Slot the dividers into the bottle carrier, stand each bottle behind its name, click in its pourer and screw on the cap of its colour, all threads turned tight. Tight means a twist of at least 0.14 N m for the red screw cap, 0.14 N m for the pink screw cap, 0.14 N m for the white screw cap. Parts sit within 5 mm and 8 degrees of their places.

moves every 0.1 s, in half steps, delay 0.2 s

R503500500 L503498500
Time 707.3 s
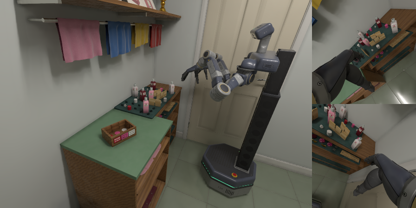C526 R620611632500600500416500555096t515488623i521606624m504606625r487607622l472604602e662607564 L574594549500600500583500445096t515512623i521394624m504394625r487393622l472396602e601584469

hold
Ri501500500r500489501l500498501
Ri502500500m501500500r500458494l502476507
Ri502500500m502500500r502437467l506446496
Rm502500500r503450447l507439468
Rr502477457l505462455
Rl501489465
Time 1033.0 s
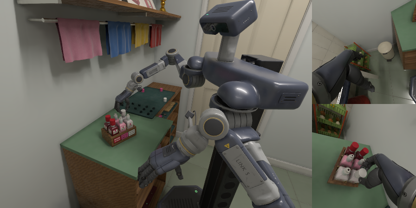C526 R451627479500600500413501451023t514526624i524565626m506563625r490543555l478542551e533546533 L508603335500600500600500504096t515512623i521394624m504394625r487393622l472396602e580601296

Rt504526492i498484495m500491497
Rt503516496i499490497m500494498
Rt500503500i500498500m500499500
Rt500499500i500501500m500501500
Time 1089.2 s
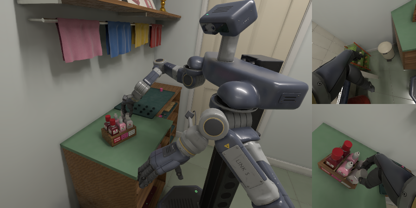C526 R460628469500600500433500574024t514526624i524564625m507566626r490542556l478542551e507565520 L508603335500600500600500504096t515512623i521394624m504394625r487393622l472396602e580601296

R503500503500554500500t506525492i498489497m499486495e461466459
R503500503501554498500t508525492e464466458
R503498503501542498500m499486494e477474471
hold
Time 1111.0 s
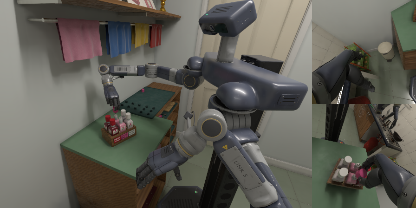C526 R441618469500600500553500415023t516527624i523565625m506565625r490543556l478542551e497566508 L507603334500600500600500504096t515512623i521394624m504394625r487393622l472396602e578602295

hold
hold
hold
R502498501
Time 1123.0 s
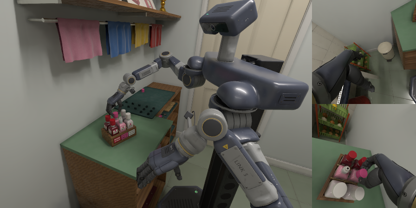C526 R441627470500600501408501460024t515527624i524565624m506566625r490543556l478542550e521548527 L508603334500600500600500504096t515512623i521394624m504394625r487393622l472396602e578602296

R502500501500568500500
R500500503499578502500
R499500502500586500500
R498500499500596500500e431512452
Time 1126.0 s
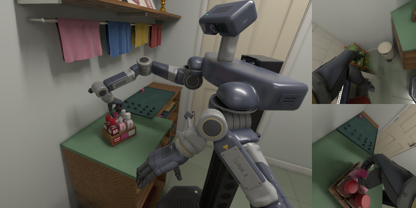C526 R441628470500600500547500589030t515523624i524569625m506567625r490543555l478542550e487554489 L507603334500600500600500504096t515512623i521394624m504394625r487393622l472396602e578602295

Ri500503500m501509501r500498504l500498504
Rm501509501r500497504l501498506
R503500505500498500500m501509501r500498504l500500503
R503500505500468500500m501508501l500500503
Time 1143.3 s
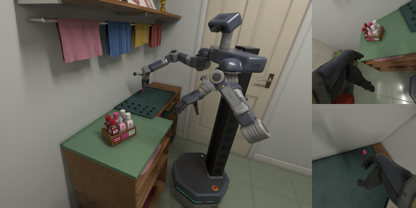C526 R476640618500600500489500599041t515519624i524574625m507575625r490540566l479539560e547560620 L546603435500600500600500503096t515512623i521394624m504394625r487393622l472396602e617602396

R493524592500492500500e517516514
R489528599500492500500e512518507
R489526599502494501500e511524506
R491526598502492501500e507532503
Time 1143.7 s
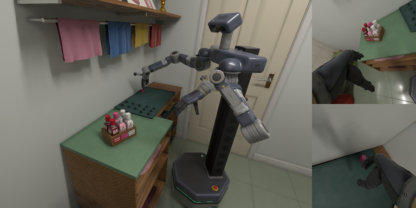C526 R474645637501600500484500599041t515519624i524574625m507575625r490540566l479539560e551563622 L546602435500600500600500503096t515512623i521394624m504394625r487393622l472396602e617602396

R492524596502492501500e501534498
R494518577e495530493
R496514553500496500500e495522491
R498506524
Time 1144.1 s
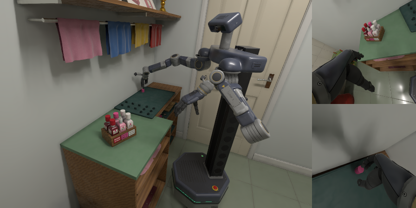C526 R472651659501600500480500598041t515519624i524574625m507575625r490540566l479539560e551570622 L546603436500600500600500503096t515512623i521394624m504394625r487393622l472396602e617602396

R501500506
hold
hold
hold
R501512498
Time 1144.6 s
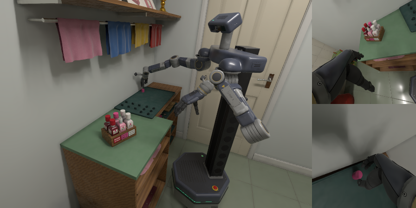C526 R472652661501600500478500598041t515519624i524574625m507575625r490540566l479539560e550572622 L546603435500600500600500503096t515512623i521394624m504394625r487393622l472396602e617602396

R501526498500500503500
R503534500
R502532501
R501518498
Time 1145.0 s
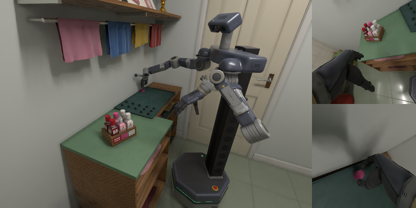C526 R472657661500600500478500598041t515519624i524574625m507575625r490540566l479539560e550575621 L546603435500600500600500503096t515512623i521394624m504394625r487393622l472396602e617602396

hold
R503498500
hold
Rt500504500i500496500m500496500
Rt500505500i500495500
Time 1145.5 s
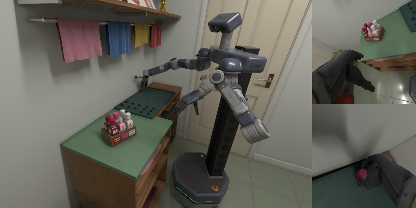C526 R472659661500600500478500598041t515519624i524574625m507575625r490540566l479539560e549577620 L546603435500600500600500503096t515512623i521394624m504394625r487393622l472396602e617602396

Rt500505500i500495500m500496500
Rt500504500i500495500m500496500
Rt500504500i500495500m500496500
Rt500504500i500495500m500496500
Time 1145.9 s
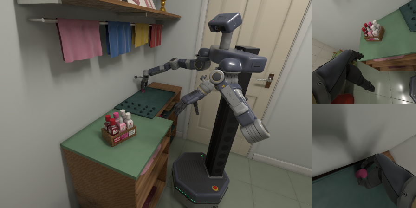C526 R472659661500600500478500598031t515523624i524569625m507571625r490540566l479539560e549577620 L546603435500600500600500503096t515512623i521394624m504394625r487393622l472396602e617602396

Rt500499500i499500500m500496500
Rt500502500i499499500m499500500
Rt501512497i499494498m499497498r500501499l500501499
Rt502522494i499489497m499493497r500500497l500500497
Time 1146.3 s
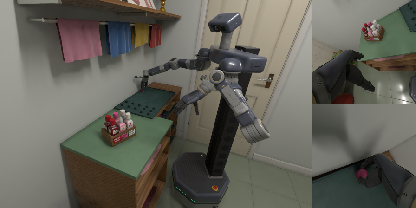C526 R472659661500600500478500598028t515524625i524567626m507567625r490540566l479539560e549577620 L546603435500600500600500503096t515512623i521394624m504394625r487393622l472396602e617602396

R501494498500498500500t502527491i499486496m500489496
R503480490500490500500t502525492r500500497l501500497
R506464477500478500500i498486496m500488496r500500497l501501497
R512458453500458500500t504524492r500500497e547454541
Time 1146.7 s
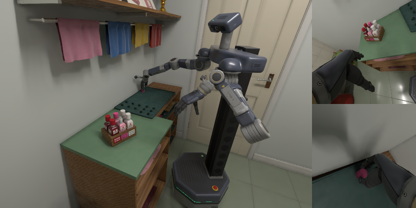C526 R472659660500600500477500597024t515527624i524566625m506567625r490540563l479539557e551575621 L546603435500600500600500503096t515512623i521394624m504394625r487393622l472396602e617602396

R516460433500438500500r500500497l500500498e560448543
R519464423500428500500r500500497l500500498e564456539
R518470420498426499500e557468531
R517474421498426499500m500489496r500501498l500501498e552472521
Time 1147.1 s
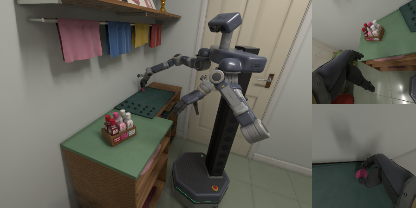C526 R474650649500600501444499583023t515527624i524565625m506566625r491540560l479540554e563565630 L547603435500600500600500503096t515512623i521394624m504394625r487393622l472396602e617602396

R514476422499426502500e541474515
R514478422499426502500
R517478421498428499500r499501499l500501499
R516476423498428499500
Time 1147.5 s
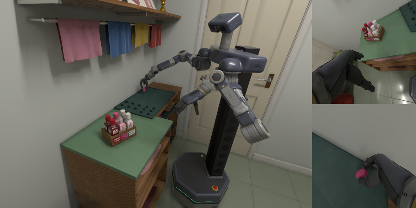C526 R477645632500600500408500540023t515527624i524565625m507566625r491541557l479541552e573559634 L546603435500600500600500503096t515512623i521394624m504394625r487393622l472396602e617602396

R513476426499430502500
R512480440499444502500r500502499
R510486459499460502500
R506492477498478499500e500512500
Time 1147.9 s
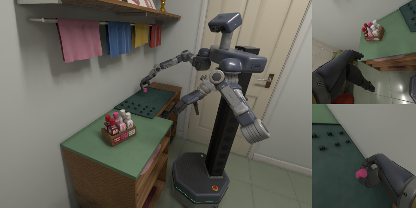C526 R480640616500600500401500488023t515527624i525565625m507566625r490541557l478541551e578563636 L546603435500600500600500503096t515512623i521394624m504394625r487393622l472396602e617602396

hold
hold
hold
hold
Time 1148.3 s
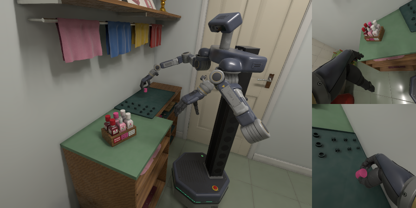C526 R481639611500600500403500475023t515527624i525565625m507566625r490543556l478542551e579564636 L546603435500600500600500503096t515512623i521394624m504394625r487393622l472396602e617602396

B502504500
Rt505525492 B505512500
B509521500
B513530501
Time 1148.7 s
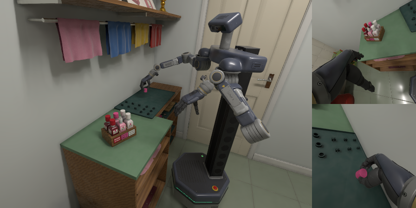C526 R481639610500600499403500475024t515527624i525565625m507566625r490543556l478542551e578564633 L546602434500600499600500503096t515512623i521394624m504394625r487393622l472396602e616602393

Ri497486495 B516537501
R499498494 B519544501
B521549500
B523554500
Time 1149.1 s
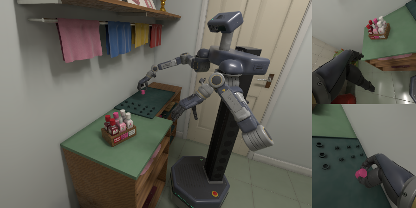C526 R474639593500600500403500475024t517527624i524565625m507566625r490543556l478542551e571564617 L539602417500600500600500503096t515512623i521394624m504394625r487393622l472396602e610602378

B525557501
B526560501
B527562501
B527563501
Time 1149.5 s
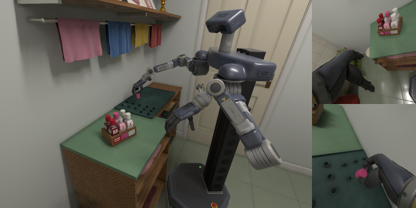C526 R463639568500600500403500475024t517527624i524565625m507566625r490543556l478542551e560565592 L529602392500600500600500503096t515512623i521394624m504394625r487393622l472396602e600602352

Rt502525491 B527561501
B526559501
B524556501
B522552501
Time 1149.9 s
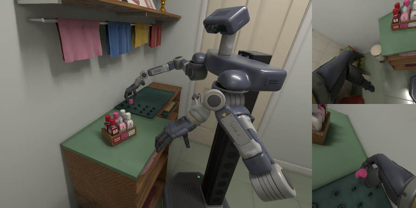C526 R452639539500600500403500474024t516527624i524565625m506566625r490543556l478542551e549564564 L518603364500600500600500503096t515512623i521394624m504394625r487393622l472396602e589602325

B520546500
B517540500
B514533500
B511525501
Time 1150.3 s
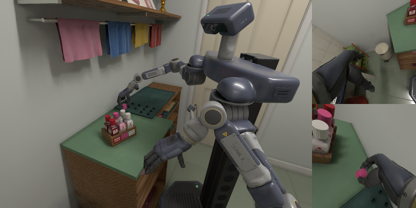C526 R444639518501600500403501474024t516527624i524565625m506566625r490543556l478542551e541564543 L510603342500600500600500504096t515512623i521394624m504394625r487393622l472396602e581602304

B508517501
R503500505499500502500 B504508500
hold
hold
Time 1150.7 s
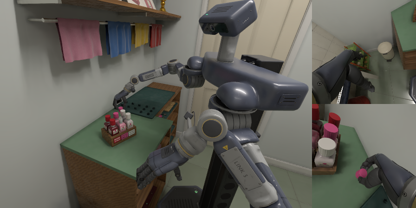C526 R440639509500600500403500474024t516527624i524565625m506566625r490543556l478542551e538565535 L507603334500600500600500504096t515512623i521394624m504394625r487393622l472396602e578602295

hold
R500500497
hold
hold
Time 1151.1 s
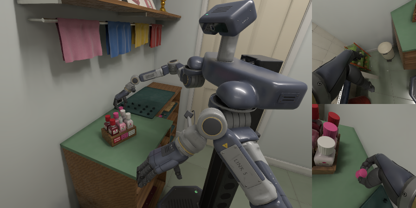C526 R441639510500600499403500474024t516527624i524565625m506566625r490543556l478542551e538565535 L507602335500600500600500504096t515512623i521394624m504394625r487393622l472396602e578602296

hold
Rt501525492
hold
hold
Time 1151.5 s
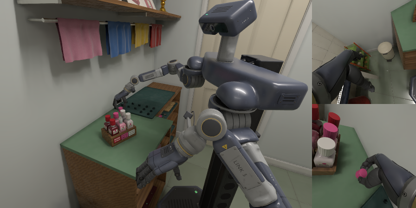C526 R440639510500600500403500474024t516527624i524565625m506566625r490543556l478542551e538565535 L507603334500600500600500504096t515512623i521394624m504394625r487393622l472396602e578602295

R501484498
R503462497500498500500t503521494i498488497m500491497
R504436488500490500500t503518495i498490497m500493497
R508416478500478500500e503468500
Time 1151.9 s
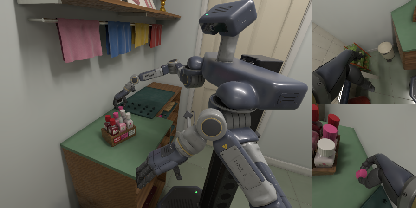C526 R440635510500600500404500474024t514527624i524565625m507566625r490543556l478542551e538563535 L507603335500600500600500504096t515512623i521394624m504394625r487393622l472396602e578602295

R510414459500462500500
R513426439500444500500t503519495
R516448426500432500500t503522493i498488496m500491497
R517470421500428500500t503524492i498487496m499490497e458518489
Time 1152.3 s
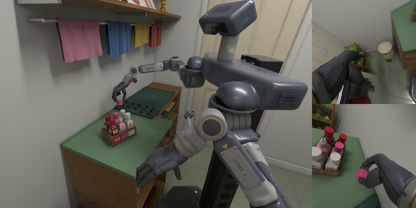C526 R443616499500600500418500442024t515526624i523565625m507566625r490543556l478542551e538559535 L507603334500600500600500504096t515512623i521394624m504394625r487393622l472396602e578602295

R517486421498426499500t503526491i498486495m499490496e447518486
R517492421498426499500e442520479
R517498421500426500500m500489496e435514473
R517498421500426500500e430510466
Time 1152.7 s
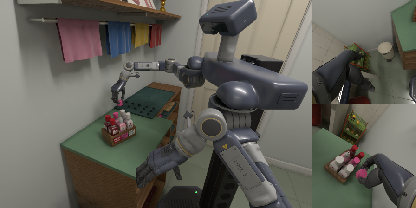C526 R446614484500600500456500410024t515527624i523565625m506566625r490543556l478542551e528564532 L507603334500600500600500504096t515512623i521394624m504394625r487393622l472396602e578602295

R517502421500428500500e429510461
R517508421500430500500e427508454
R516516436500440500500e441510458
R511526458500458500500
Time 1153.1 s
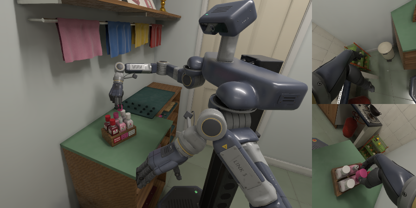C526 R450615464500600500516500401024t515527624i523565625m506566625r490543556l478542551e512566523 L507603334500600500600500504096t515512623i521394624m504394625r487393622l472396602e578602295

R508524478500478500500
hold
hold
hold
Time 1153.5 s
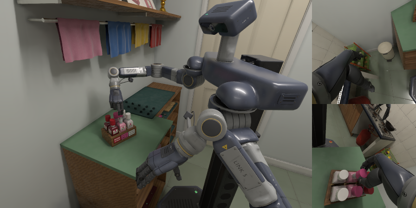C526 R451619460500600500530500405024t515527624i523565625m506566625r490543556l478542551e507568519 L507603334500600500600500504096t515512623i521394624m504394625r487393622l472396602e578602296

hold
R500504500
R502510501
R503514500
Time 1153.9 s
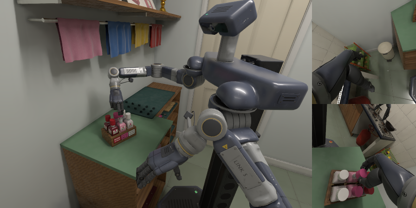C526 R451619460500600500530500404024t515527624i523565625m506566625r490543556l478542551e507568519 L507603334500600500600500504096t515512623i521394624m504394625r487393622l472396602e578602296

R503516500
R503516500
R502514501
R502514501
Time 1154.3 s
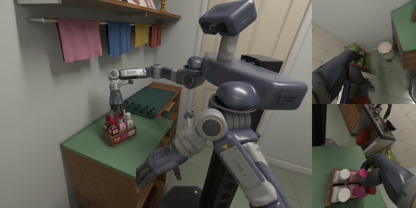C526 R451623460500600500530500404024t515527624i523565625m506566625r490543556l478542551e507570519 L507603334500600500600500504096t515512623i521394624m504394625r487393622l472396602e578602296

R503514500
R503512500
R503508500
R502504501e500496500
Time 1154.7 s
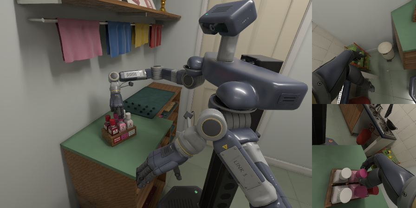C526 R451626460500600500529500404024t515527624i523565625m506566625r490543556l478542551e507572518 L507603334500600500600500504096t515512623i521394624m504394625r487393622l472396602e578602296

hold
hold
hold
R502502501502544501500
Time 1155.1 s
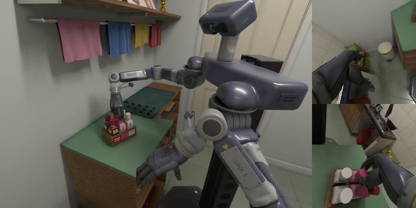C526 R451626460500600500529500404024t515527624i523565625m506566625r490543556l478542551e507572518 L507603334500600500600500504096t515512623i521394624m504394625r487393622l472396602e578602296

R502502501502590501500t504525492e571498552
R503502503499604502500e575480553
R502502501499602502500
R502500501500588500500e543442527
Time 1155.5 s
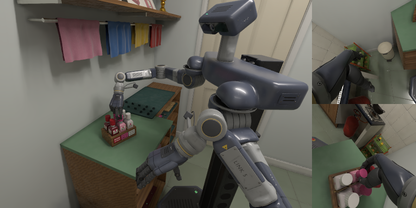C526 R451626460500600500478500402023t515527624i523565625m506566625r490543556l478542551e518570527 L507603334500600500600500504096t515512623i521394624m504394625r487393622l472396602e578602295

R502502501500572500500e524420512
R502502501500566500500
R503502503500562500500
R504502501500558500500e490450487
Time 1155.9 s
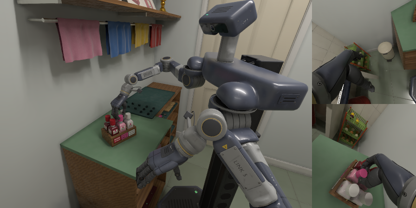C526 R451626460500600501428501431024t515527624i523565625m506566625r490543556l478542551e524555529 L507603334500600500600500504096t515512623i521394624m504394625r487393622l472396602e578602295

R504502501500556500500e491490495
R503502503500558500500
R503502500500566500500
R503502500502576501500e455518476
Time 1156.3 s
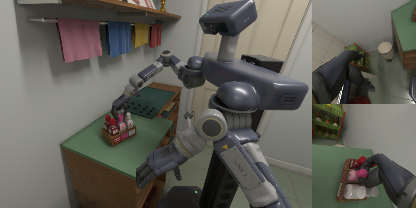C526 R451626460500600500405500468024t515527624i523565625m506566625r490543556l478542551e522549528 L507603334500600500600500504096t515512623i521394624m504394625r487393622l472396602e578602296

R502502501502586501500
R502502501500596500500e425524450
R502502501501606498500
R502502501501608498500e415524424
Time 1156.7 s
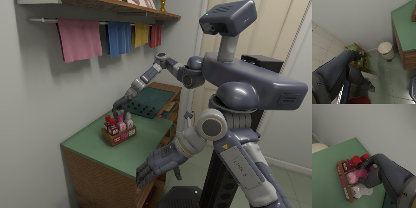C526 R451627460500600499405500530024t515527624i523565625m506566625r490543556l478542551e510554521 L507603334500600500600500504096t515512623i521394624m504394625r487393622l472396602e578602295

R502502501501608498500
R504502501501610498500e436512420
R506502502503610497500e444474414
R506502502503608497500e457450416
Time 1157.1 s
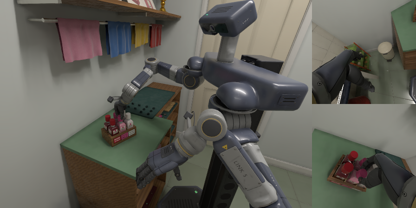C526 R450627460499600499457500590024t515527624i523565625m506566625r490543556l478542551e494558505 L507603334500600500600500504096t515512623i521394624m504394625r487393622l472396602e578602295

R504502501501598498500e471452428
R503500500498558499500e486474457
R503500500498520499500
hold
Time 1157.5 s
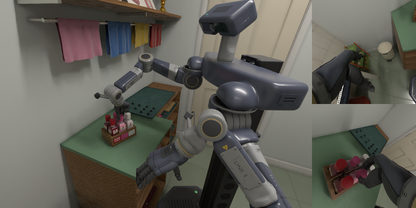C526 R450627460500600500521500598024t515527624i523565625m506566625r490543556l478542551e488549491 L507603334500600500600500504096t515512623i521394624m504394625r487393622l472396602e578602295

hold
hold
Rt503518495i498490497m500493497
Rt501505499i500497499m500498499
Rt500499500i500501500m500501500
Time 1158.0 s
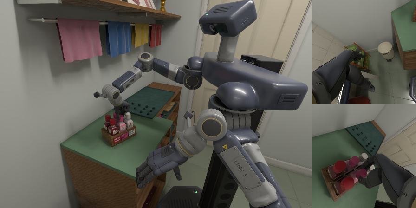C526 R451627460500600500522500597024t515526624i523565625m506566625r490543556l478542551e488549490 L507603334500600500600500504096t515512623i521394624m504394625r487393622l472396602e578602295

Rt500498500i500502500m500502500
Rt500497500i500503500m500503500
Rt500496500i500504500m500504500
Rt500495500i500506500m500505500r500499502l501498503
Rt500497500r500498506l501498506
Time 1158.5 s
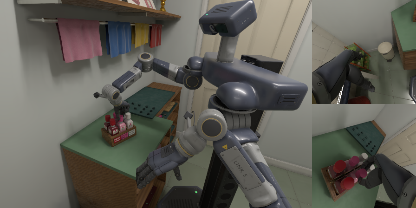C526 R451627460500600500522500597032t515523624i524569625m506570625r490543556l478542551e488549490 L507603334500600500600500504096t515512623i521394624m504394625r487393622l472396602e578602295

Rr500499504l500499504
Rm500501501r500497504l500499502
R502500501500490500500r500498503l500500502
R502500501500450500500r500498503
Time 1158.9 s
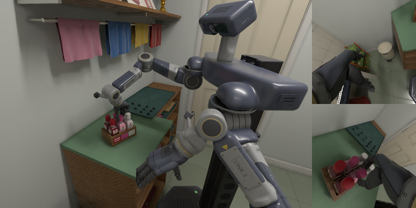C526 R451627460500600500522500597039t515520624i524574625m506573625r490541561l478540556e488549490 L507603334500600500600500504096t515512623i521394624m504394625r487393622l472396602e578602295

R503498503500412500500r500500502l500500502e524466534
R503498503499398502500l500500502e533456542
R503498503499396502500r500501501
R503500500500394500500r500501501e550488571
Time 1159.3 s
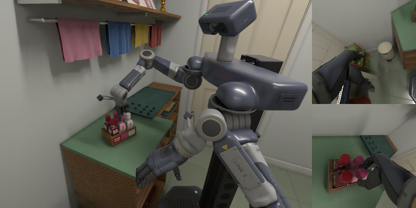C526 R451627460500600500468500595039t515519624i524574625m506574626r490539564l478539558e492543497 L507603334500600500600500504096t515512623i521394624m504394625r487393622l472396602e578602296

R503500500500394500500r500501501e563526594
R502500501500396500500e575548602
R499500502499400502500r500500501e584548593
R499500502499406502500m501504500e582536574
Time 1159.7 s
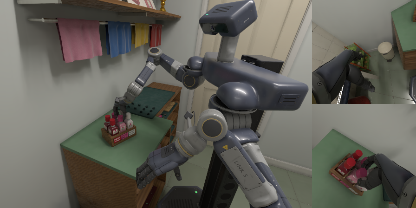C526 R451627460500600500406500534037t515519624i524574625m506570625r490540565l478539559e506546515 L507603334500600500600500504096t515512623i521394624m504394625r487393622l472396602e578602295

R500500500498410499500m500505500
R500500500498420499500m500501500
R502498501500434500500e533490516
R500498503500442500500
